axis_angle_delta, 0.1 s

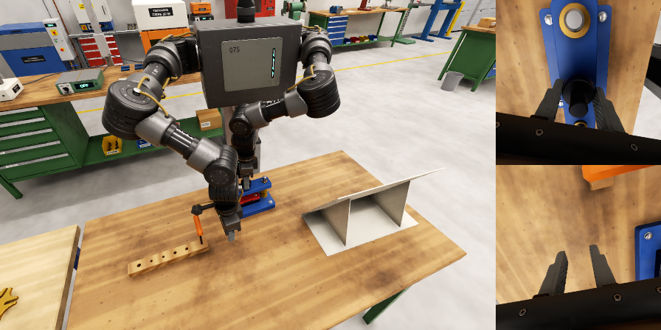R 520 -190 983, 0 0 -100, -99 -11 0, 32. L 313 -80 987, 0 0 -100, -99 16 0, 41. Base. Camera 946 -233 1624, -74 19 -64, 26 97 -1

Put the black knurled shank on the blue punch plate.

right position: 0.0 0.0 0.0; rotation: 0.84 0.04 -0.54 0.1
left position: 0.0 0.0 -0.1; rotation: -0.01 0.00 -1.00 30.5; gripper: 3.2
base: 0.0 0.0 0.0
